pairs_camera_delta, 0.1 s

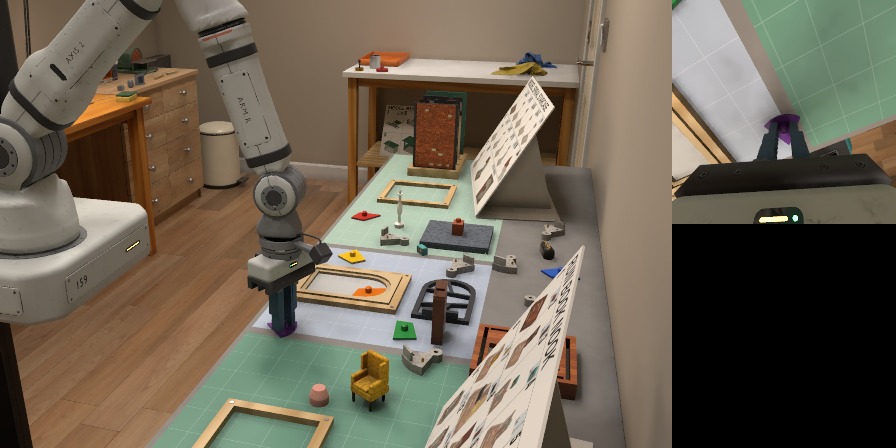R -86 157 1165, 0 93 36, -61 28 -74, 16. Base. Camera 580, 0 -93 -36

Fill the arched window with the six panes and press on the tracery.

position x=+0 y=+0 z=+0 rotation rx=+0.0 ry=+0.0 rz=-0.1 grip=-15
